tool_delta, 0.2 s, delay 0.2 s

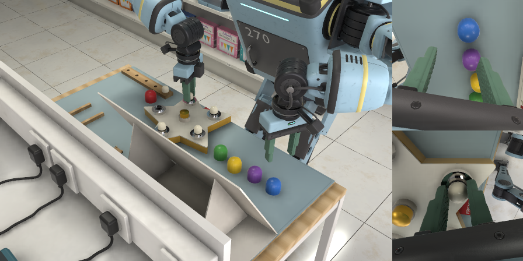R -28 743 1105, 1 100 -1, 40 0 92, 24. L 195 691 775, 0 100 0, -93 0 -38, 51. Base. Camera 809, -1 62 78, 100 1 0

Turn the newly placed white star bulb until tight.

R500500500499500409513 L500500500 B500500500
